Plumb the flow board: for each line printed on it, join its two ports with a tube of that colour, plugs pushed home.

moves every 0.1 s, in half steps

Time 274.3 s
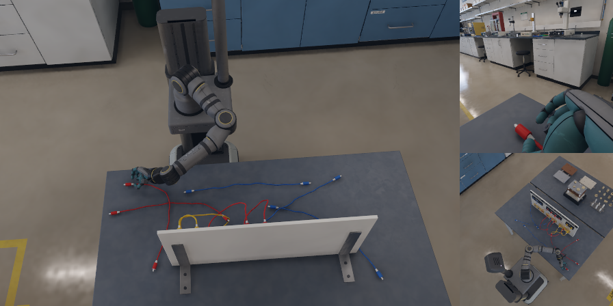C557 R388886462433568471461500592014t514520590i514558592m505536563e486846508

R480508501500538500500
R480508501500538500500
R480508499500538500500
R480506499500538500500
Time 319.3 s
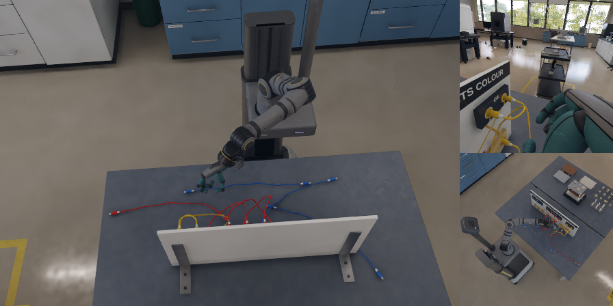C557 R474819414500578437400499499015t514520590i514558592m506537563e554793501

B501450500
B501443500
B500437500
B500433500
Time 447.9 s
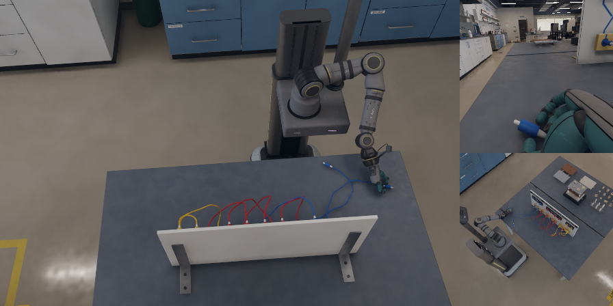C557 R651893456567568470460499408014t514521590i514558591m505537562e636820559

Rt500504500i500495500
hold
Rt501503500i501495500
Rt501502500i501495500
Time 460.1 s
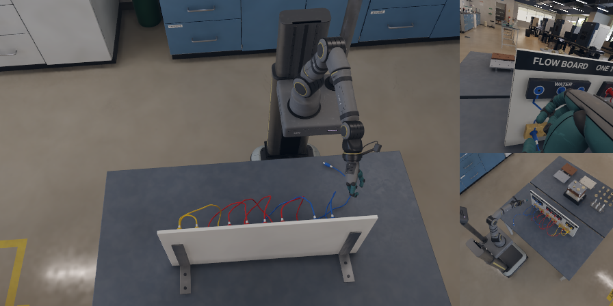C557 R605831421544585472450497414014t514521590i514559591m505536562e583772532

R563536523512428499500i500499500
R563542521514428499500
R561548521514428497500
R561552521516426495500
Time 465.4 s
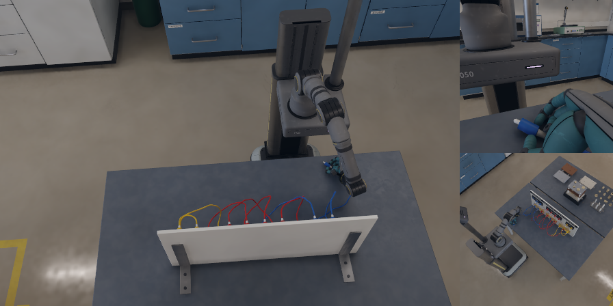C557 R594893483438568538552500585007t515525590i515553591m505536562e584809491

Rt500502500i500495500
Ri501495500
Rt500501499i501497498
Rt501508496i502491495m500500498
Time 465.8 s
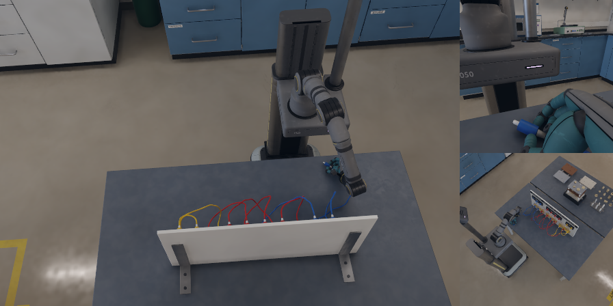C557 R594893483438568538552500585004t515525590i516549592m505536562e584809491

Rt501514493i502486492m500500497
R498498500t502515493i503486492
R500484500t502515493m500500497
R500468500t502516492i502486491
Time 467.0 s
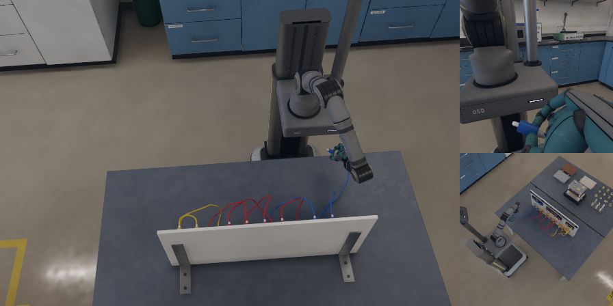C557 R594865483438569538552500585003t514527590i516547592m505537554e581793500

R498482500
hold
hold
hold
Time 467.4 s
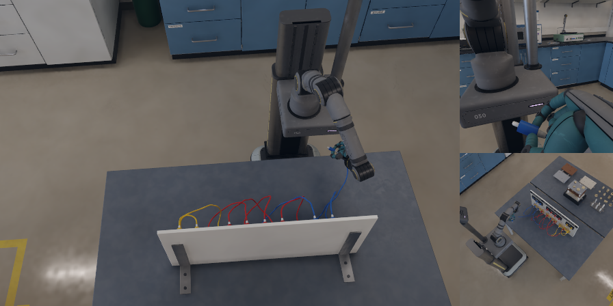C557 R594863483438568538552500585003t514527590i516547592m505538553e581793501

B501500500
B507501501
B516502503
B520502504
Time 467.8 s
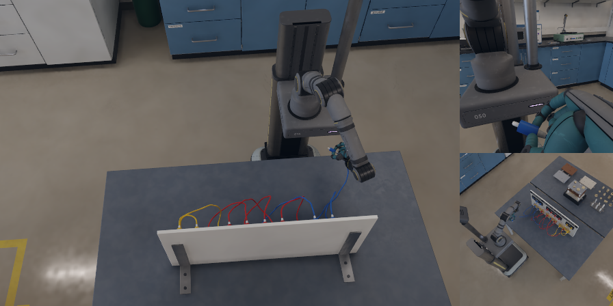C557 R595863481438568538552500585003t514527590i516547592m505538553e582793498

B514501503
hold
hold
hold
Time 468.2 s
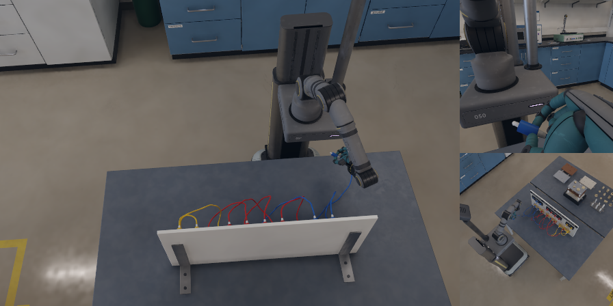C557 R596863477437568538552500586003t514527590i516547592m505538553e583793495

hold
hold
hold
R506496492500514500500
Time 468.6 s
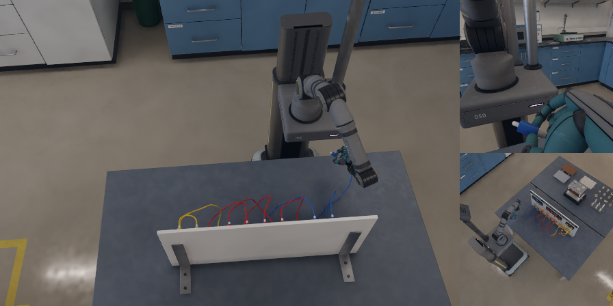C557 R596863477437568538552500586003t514527590i516547592m505538553e583793495

R511494482500530502500
R519490471500548510500
R525490465499558516500
R530488459499566522500
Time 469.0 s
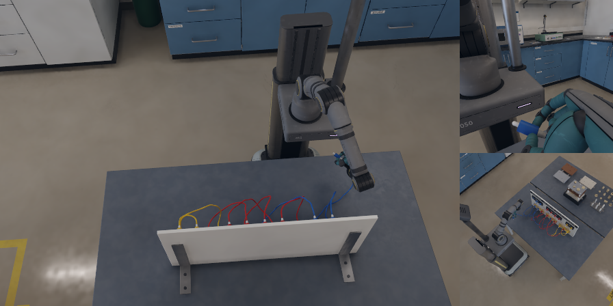C557 R599862474444566550568502573003t514527590i516547592m505538553e582795493

R532488457497568526500
R534488453495570528500
R536488452491570528500
R538486450487570529500
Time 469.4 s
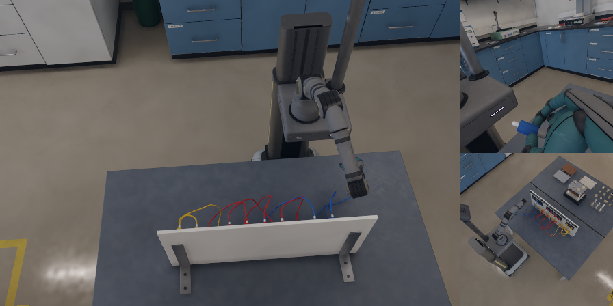C557 R605860467457560567589516543003t514527590i516547592m505538553e581798490

R540486448483570529500
R542486446481568529500
R546486444479568527500
R548484444477566527500
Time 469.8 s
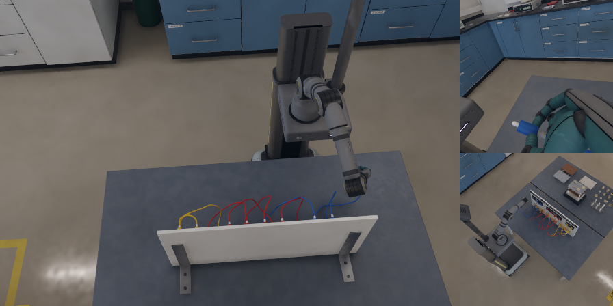C557 R612858459474561575594533506003t514527590i516547592m505538553e581796492

R548484442473566527500
R548482442471566527500
R548482442469566527500
R546480442467564525500
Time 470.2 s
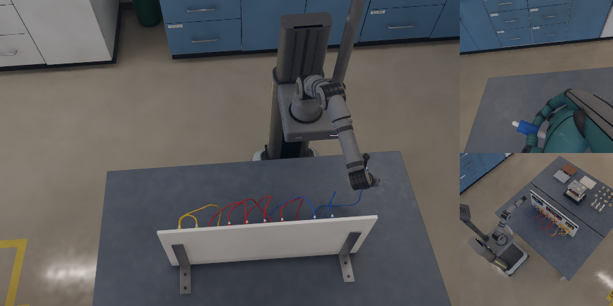C557 R621856450491569571583545467003t514527590i516547592m505538553e583791496

R544480442465564523500
R542478444465564523500
R538476444463562522500
R532474447461562522500
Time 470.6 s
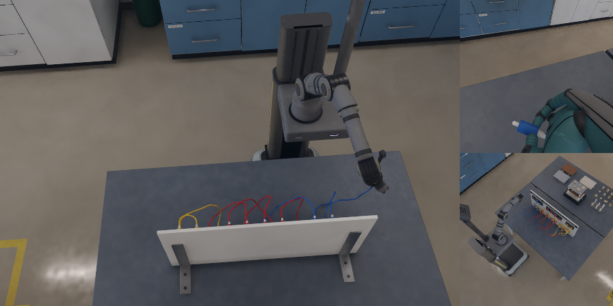C557 R628853440503581558559545434003t514527590i516547592m505538553e587786502

R526472449459562520500
R518468451459562518500
R512466453459562516500
R502462458459562514500
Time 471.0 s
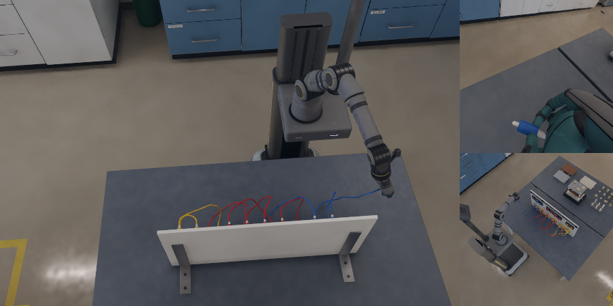C557 R632849432510592537528533410003t514527590i516547592m505538553e591782510

R494460460458564512500
R484458463458564510500
R477458465458564508500
R471460469458564504500
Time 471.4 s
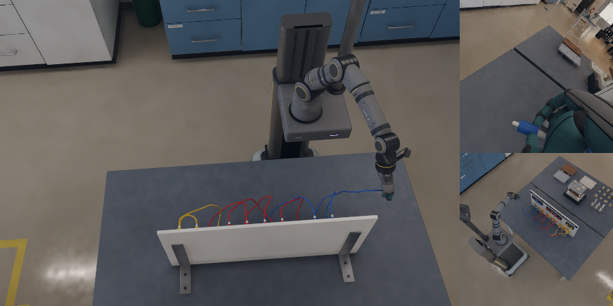C557 R630843425512599511493512401003t514527590i516547592m505538553e595779517

R465460471460566502500
R461462474460566500500e538502536
R455464474462568498500e543508530
R453466474464568496500
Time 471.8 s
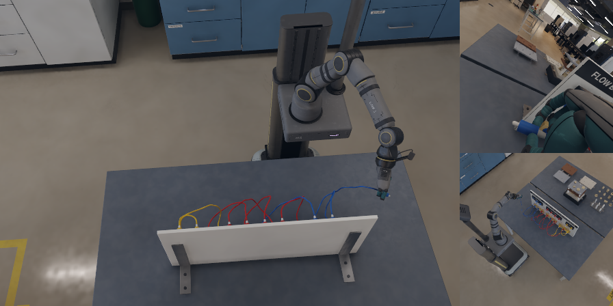C557 R624837420511598486458492409003t514527590i516547592m505538553e600778523

R449470476466570493500
R449474476468570491500
R449480476470570489500
R449486476471570487500
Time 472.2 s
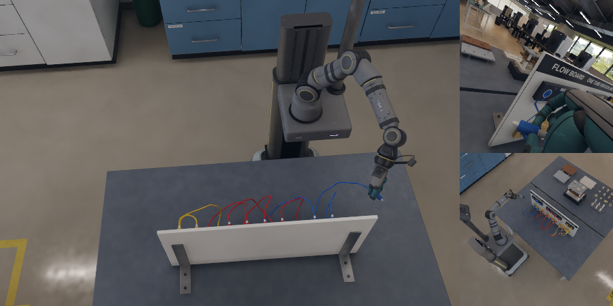C557 R617833415506594465427480434003t514527590i516547592m505538553e607782524

R447492476473570485500
R447498474477570483500
R449502474479570481500
R451506474483568479500
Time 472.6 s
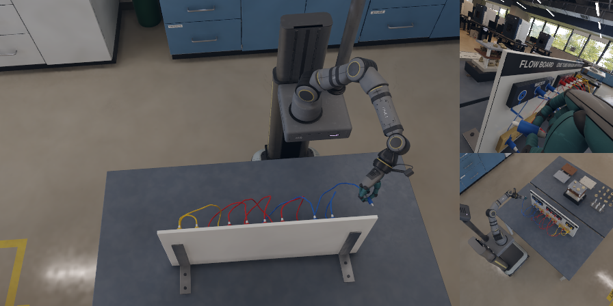C557 R608832411498588452407481469003t514527590i516547592m505538553e613788519

R453510474487562479500
R447514470489548472500
R438518465491532470500
R436520461493516476500
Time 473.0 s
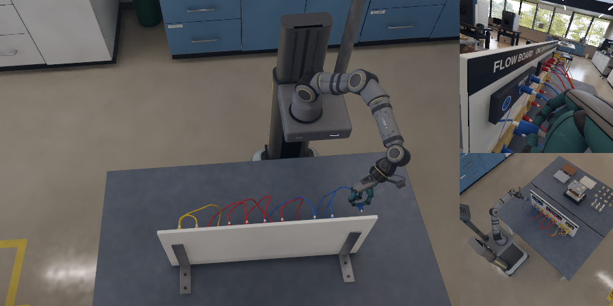C557 R600834406495585447400493499003t514527590i516547592m505538553e613794510

R440518460
R459514472
hold
hold
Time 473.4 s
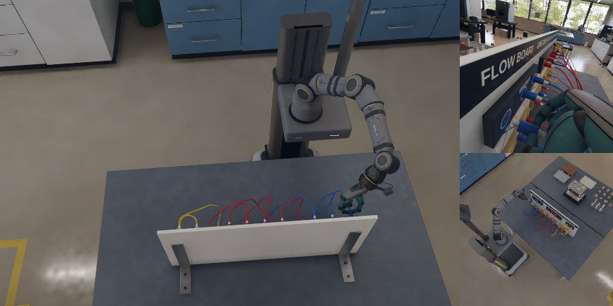C557 R593836401499584446400500501003t514527590i516547592m505538553e610795506

R496500498
hold
hold
R498498494
R497500488
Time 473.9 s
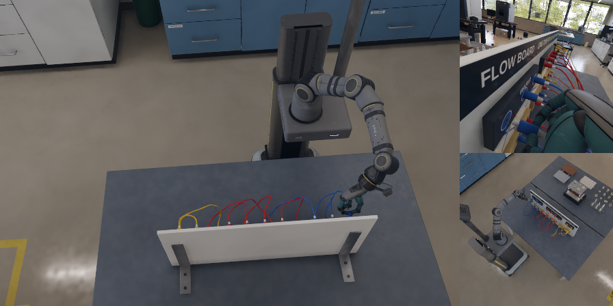C557 R593836400499584446400499501003t514527590i516547592m505538553e609795506

R499500486
R499500486
R499498488498502498500
R499498488
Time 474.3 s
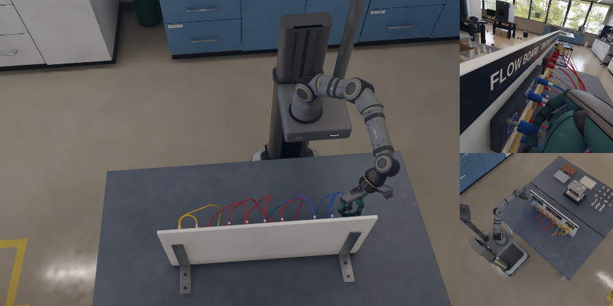C557 R593836398499584446400500502003t514527590i516547592m505538553e609797504

hold
R500500492498502500500
R500500494t504516492
hold
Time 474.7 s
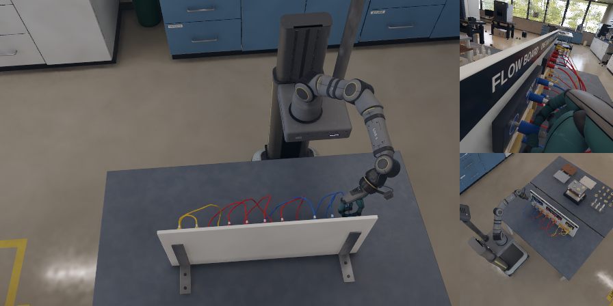C557 R593836398498583445400500503003t513527590i516547592m505538553e609798503

hold
R500500492498502500500t505519490i503483489
R500500490494506498500t506527481i505476479
R501500486492508498500t507529478i506475476
R501500484490510500500i507474476
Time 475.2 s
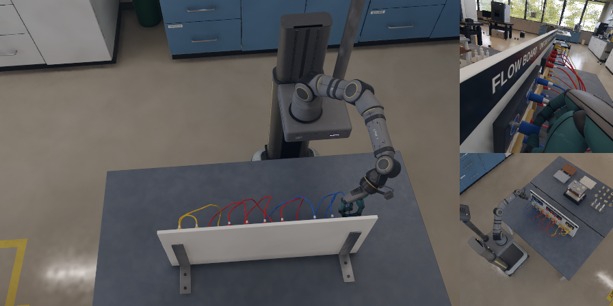C557 R593836398497582443400500505002t512528590i515548591m505538553e609799502

R501498482490510500500t508529478
R503498482492510500500
hold
R501500486496504500500
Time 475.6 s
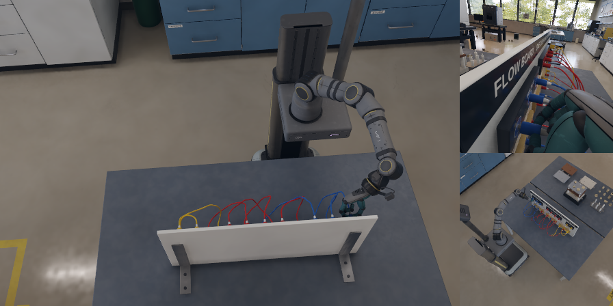C557 R594836397494580440401500511001t511529589i515548591m505538553e610801501

Rt509528478i508472475
hold
hold
hold
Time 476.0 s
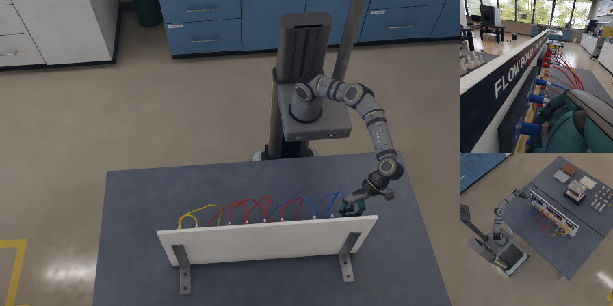C557 R593836396493579439401501512000t510530589i515549591m505538553e610802500

hold
R501500488498500500500
R503500486496502500500
R505500482496504500500
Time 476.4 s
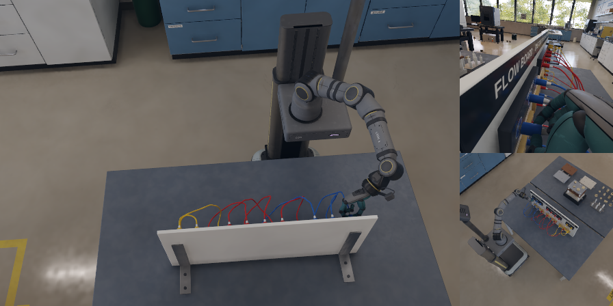C557 R593836396493579439401501513000t509530589i515549591m505538553e610802500

R505500480498506500500
R507500478
R507500476
hold
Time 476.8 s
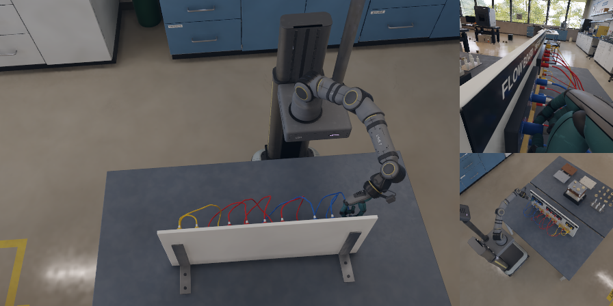C557 R594836395491578438401501516000t508532589i515550592m505538553e609805498

hold
hold
hold
R500498496500488500500
R494498504500480500500t509520486i506475482
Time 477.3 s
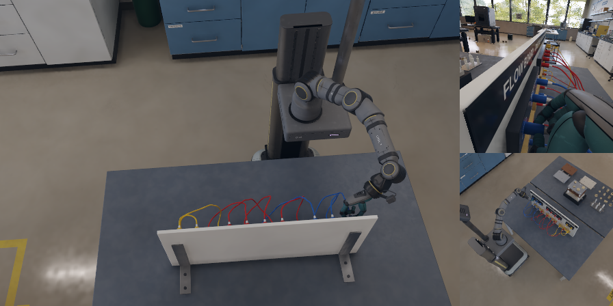C557 R594836395491578438401501515000t508532588i515550592m505538553e609805498

R494498506500480500500t503508496i502490495
R496498506t499500499i500500501
Rt499500499i500501500
Rt499499499i500502499
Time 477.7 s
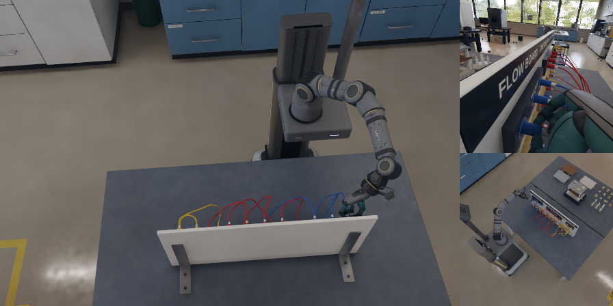C557 R594836395496578438400501507002t508529589i515551593m505538553e610800502

Ri500502499
Rt500495500i499505499m500500501
Rt503490502i499509499m500499505
Rt505490502i499506500m500500505
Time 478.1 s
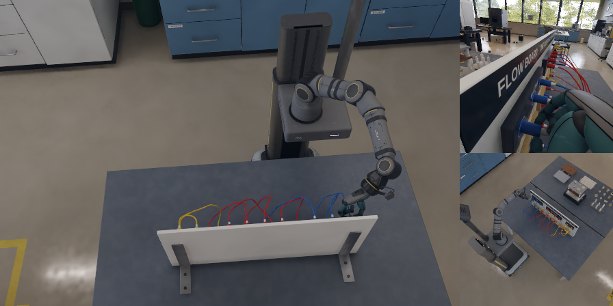C557 R594836395497578438400501507010t508524589i514556591m505537554e610799503

Rt505495501m500500505
R498498502i500499500m500500505
R497486512t502501500i500499500m500499504
R495472524m500499504
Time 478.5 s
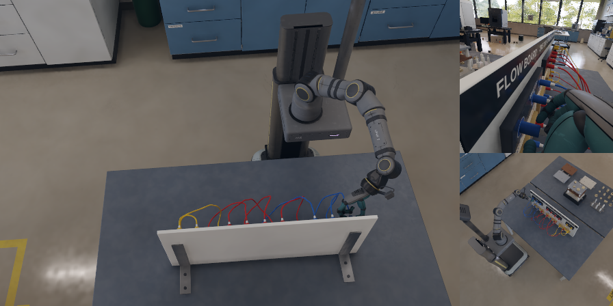C557 R594836396497578438400501507016t513519590i514559592m506537561e610799503

R494450544
R494436556m500500501
R494446548
hold
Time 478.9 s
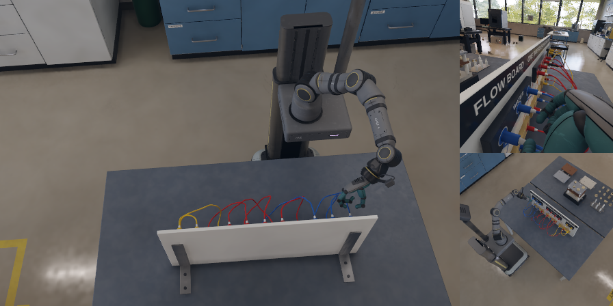C557 R593827403497578437400501506015t514520590i514559592m505536563e610792511

hold
hold
hold
R507492522500496500500
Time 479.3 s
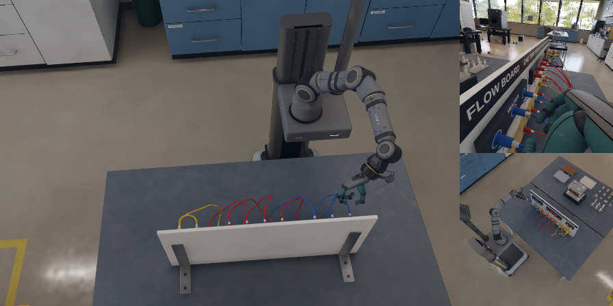C557 R593826405497578438400501507015t514520590i514559592m505536563e610791512

R516486547500490500500
R527476577500484500500
R534470599500478500500
R539468612500476500500
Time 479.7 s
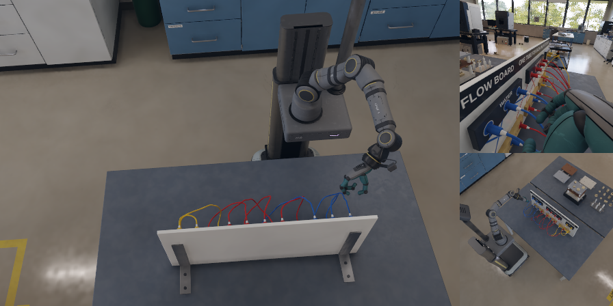C557 R597823414501578437400501499015t514520590i514559592m505536563e609783523

R539470618500474500500
R537474611502476500500
R532476601502478500500
R530484585504480502500e402464548
